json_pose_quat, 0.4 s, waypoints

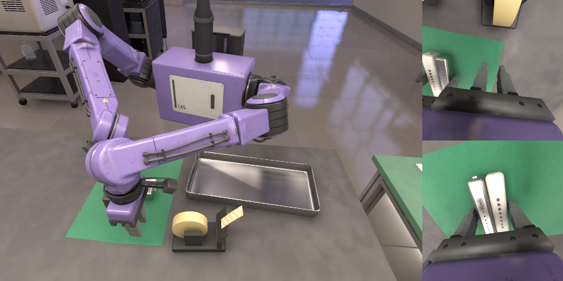R 483 -64 22, -1 0 -100, -97 -24 0, 68. L 594 39 59, 0 0 -100, 97 25 0, 24. Base. Camera 817 289 566, -72 -24 -65, -33 94 1
{"right": {"position": [0.483, -0.064, 0.022], "rotation": [0.001, 0.787, -0.617, -0.003], "gripper": 0.068}, "left": {"position": [0.594, 0.039, 0.059], "rotation": [0.001, -0.612, -0.791, 0.001], "gripper": 0.024}, "base": [0.000, 0.000, 0.000]}

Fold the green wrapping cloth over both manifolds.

{"right": {"position": [0.483, -0.064, 0.032], "rotation": [0.000, 0.787, -0.617, -0.002]}, "left": {"position": [0.592, 0.039, 0.049]}}
